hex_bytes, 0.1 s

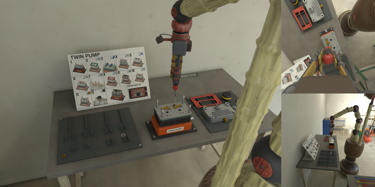R 154 500 818, 0 100 1, -11 1 -99, 31. Base. Camera 1582, 0 59 81, 100 0 0

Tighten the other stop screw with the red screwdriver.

7FD8007E0800800800D4A800800800
